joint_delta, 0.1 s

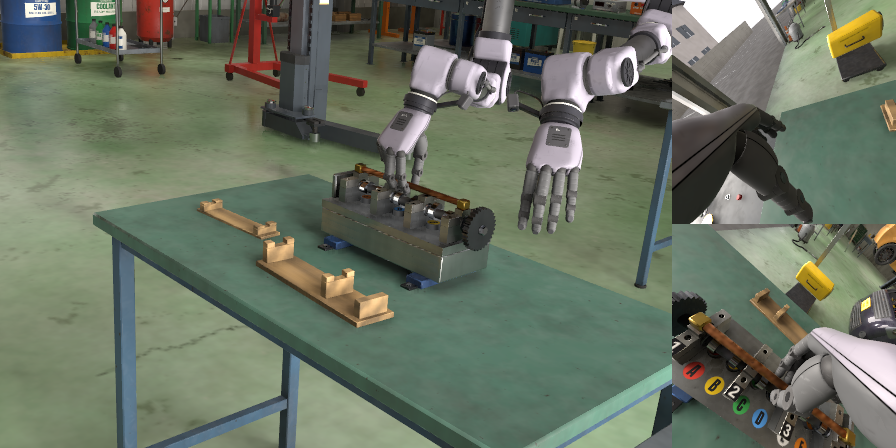R joints 6 1 100 -10 -83 25, 465 -302 152, -20 9 -98, 88 -43 -22, 17, tips 15 30 124, 22 62 125, 5 61 125, -12 43 56, -28 40 51. L joints 59 -18 21 157 46 -156, 706 -47 209, 0 0 -100, -100 0 0, 96, tips 15 12 123, 26 -105 124, 5 -106 125, -16 -106 122, -40 -102 103. Torso joints 620. Base. Camera 1997 36 609, -90 -28 -33, -32 95 6

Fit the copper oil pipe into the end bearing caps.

R500500500500500500507t500497500i501504500m500505500r500499504l501497506 B500500500
